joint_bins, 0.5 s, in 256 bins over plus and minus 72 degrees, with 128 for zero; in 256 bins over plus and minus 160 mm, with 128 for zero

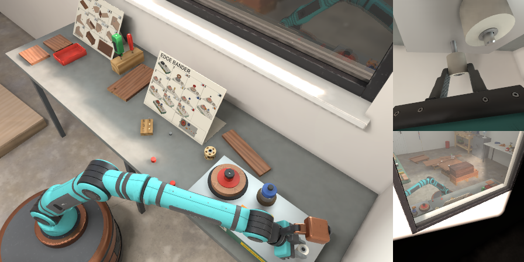R joints 69 35 58 11 37 -14, 481 -1020 129, 38 -67 -63, 87 49 0, 37. Base. Camera -23 -933 1175, 51 38 -77, 62 -79 2

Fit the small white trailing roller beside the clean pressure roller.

128 128 131 129 126 127 0 128 128 128
